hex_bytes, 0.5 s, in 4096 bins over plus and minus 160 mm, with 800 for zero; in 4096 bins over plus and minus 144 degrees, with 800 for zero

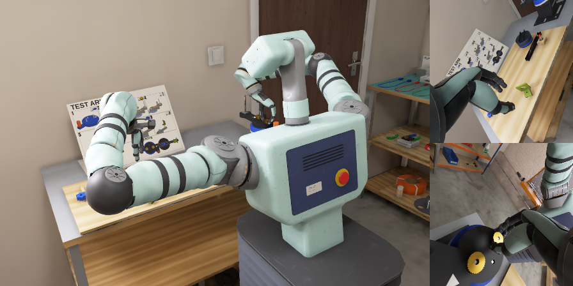R 181 534 1391, 0 100 0, 72 0 -70, 19, tips 13 23 104, 18 54 106, 3 54 105. L -249 462 984, 0 100 0, 8 0 -100, 32, tips 12 -17 105, 20 -62 106, 6 -62 105. Base. Camera 692, -2 41 91, 100 5 0

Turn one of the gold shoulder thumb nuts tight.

80A80D8007FE7FEB37F4880A8397F28057E27F37F77EC7F68097FE7FC80080080097C800800800800800800800800800800800800
